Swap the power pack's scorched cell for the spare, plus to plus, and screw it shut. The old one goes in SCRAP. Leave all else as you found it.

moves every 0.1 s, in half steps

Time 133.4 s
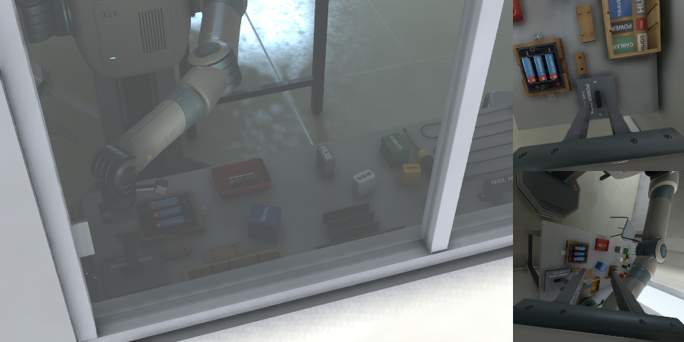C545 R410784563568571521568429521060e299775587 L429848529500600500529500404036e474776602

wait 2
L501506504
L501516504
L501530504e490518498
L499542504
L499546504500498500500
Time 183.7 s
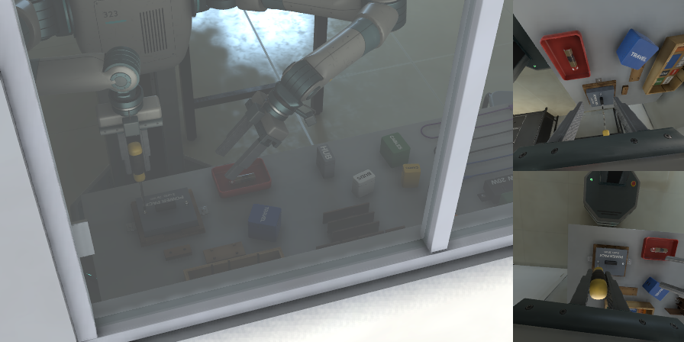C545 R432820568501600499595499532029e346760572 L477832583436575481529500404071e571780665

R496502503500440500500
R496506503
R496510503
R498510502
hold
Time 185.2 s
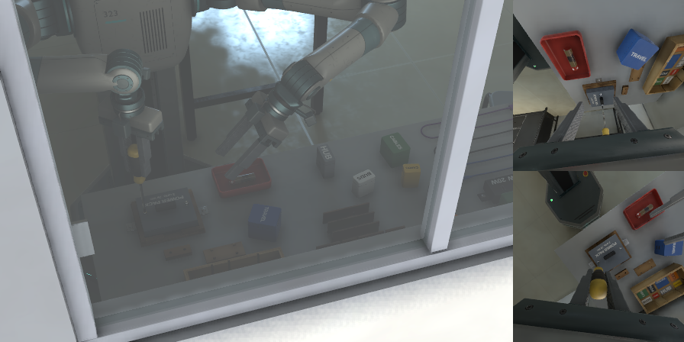C545 R432822569500600498585500448029e347756573 L477832583436575481529500404071e571780665

R498502502500654500500
R498502500500654500500e510466513
R498502500500654500500
R498502500500654500500
R498502500500654500500e510464515
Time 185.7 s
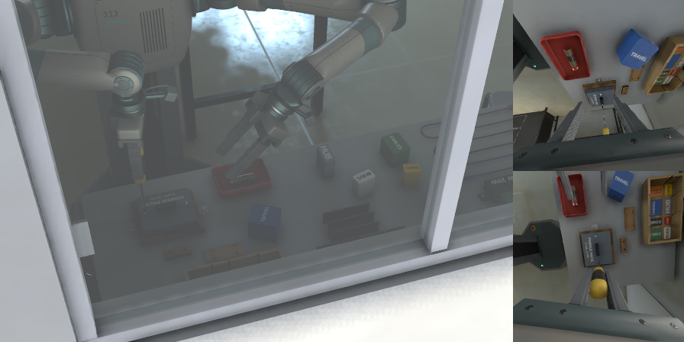C545 R432822568499600500492500400029e348748576 L477832583436575481529500404071e571780665

R498502500500652500500
R496502501500652500500
R496502501500652500500e511460519
R496502501500654500500
R496502501500654502500
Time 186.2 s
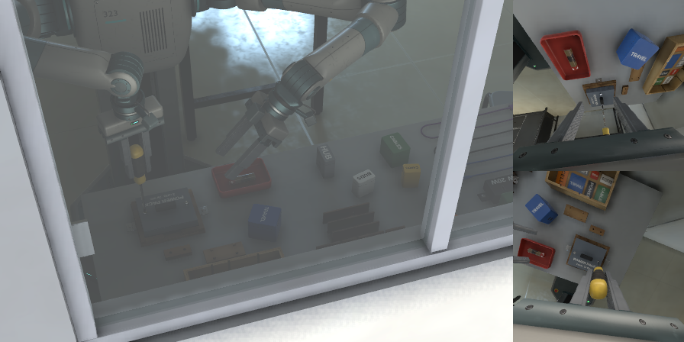C545 R432822568500600501408500460029e349740580 L477832583436575481529500404071e571780665

R496502503500654502500
R496502503500654502500e516454526
R496502503500654500500
R494502503500654500500e521448533
R494500503502646500500
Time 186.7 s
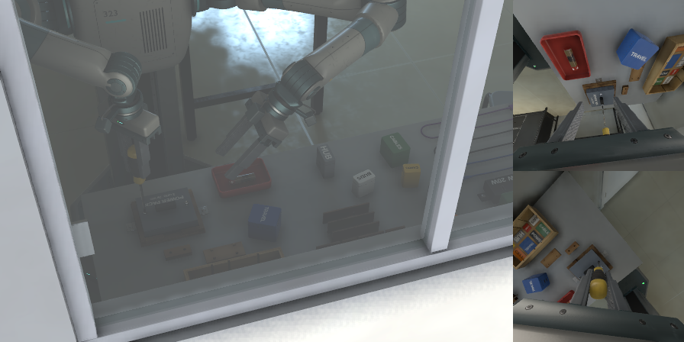C545 R432822568501600501423500563029e351730586 L477832583436575481529500404071e571780665

R496494503502600502500
R498488502502540502500
R498486502500464502500
R499488504500408500500
R498494502500372500500e487546468
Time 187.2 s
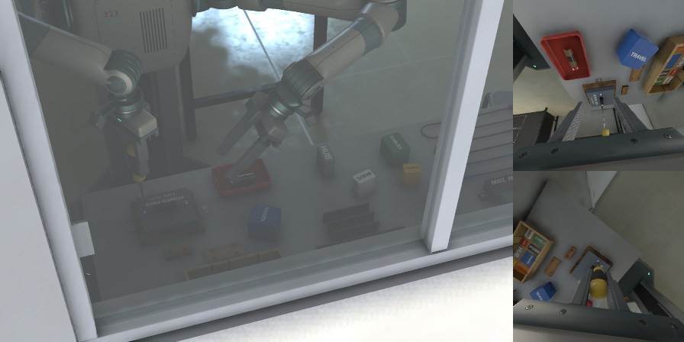C545 R432820568501600502423499563029e352727588 L477832583436575481529500404071e571780665

R498496500500356500500
R498498500500352500500
R498498500502350500500e493552469
R498498500502352500500
R498498500500350498500
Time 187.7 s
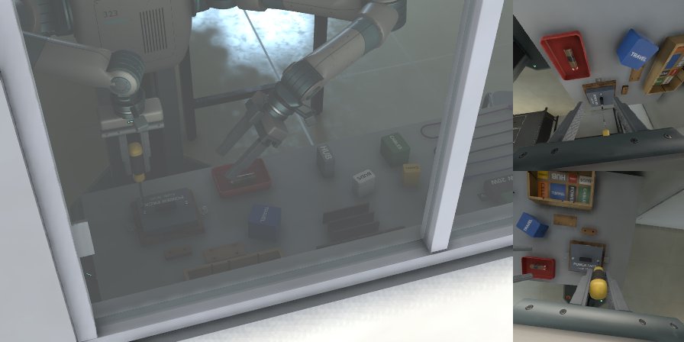C545 R432820568498600502407499464029e350737581 L477832583436575481529500404071e571780665

R498498502500350498500
R498498502500350500500e497544478
R498498502500352500500
R498498502500352500500
R498498502502350500500e497540482
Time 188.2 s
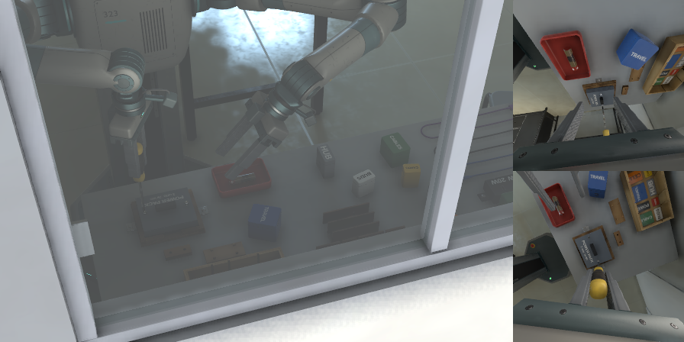C545 R432820568498600500487499401029e348746577 L477832583436575481529500404071e571780665

R498498502500350500500
R498498502500350500500
R498498502500350500500e498536486
R498498502500350500500
R498498502500350500500
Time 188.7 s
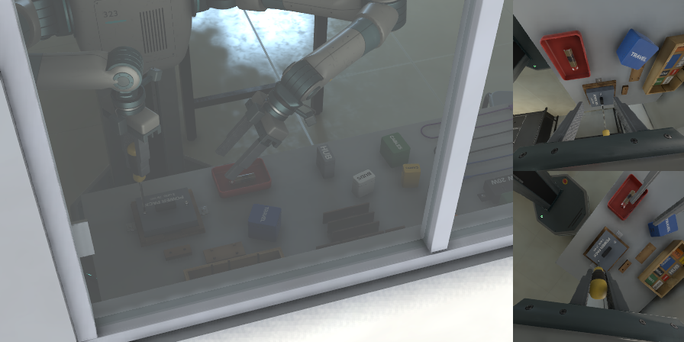C545 R432820568499600498581499441029e347754574 L477832583436575481529500404071e571780665

R496498503500350500500e496536488
R498498502500352500500
R498498502500352500500
R498500502500356500500e501532490
R496500501500392500500
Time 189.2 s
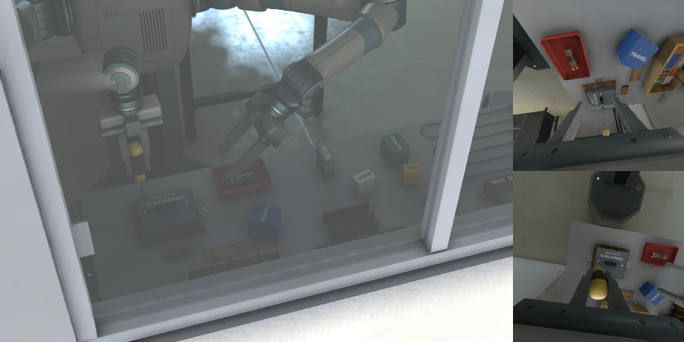C545 R432820568501600499591499540029e346761572 L477832583436575481529500404071e571780665

R494502503
R496506503498476500500
R496510503
R498510502
hold
